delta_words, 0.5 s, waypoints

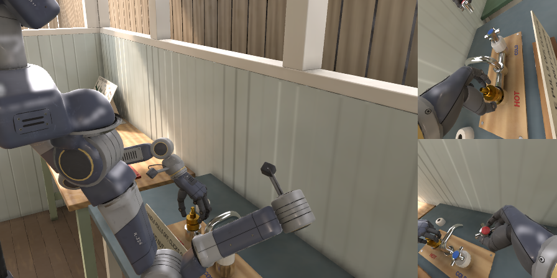R 159 520 823, -42 70 57, 80 0 59, 12, tips 17 28 124, 15 64 125, 6 45 62, -10 43 55, -22 42 51. L -53 648 1034, 0 100 0, -89 0 46, 47, tips 15 -16 124, 24 -77 125, 6 -77 125, -10 -41 65, -22 -39 59. Base. Camera 740, 0 35 94, 100 0 0

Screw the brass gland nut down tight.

R right 0 close 12t503538483i508463480m500500500r500500500l500500500 L near 1 ccw 58 close 1t500500500i500500500m500500500r500501501l500500500 B500500500
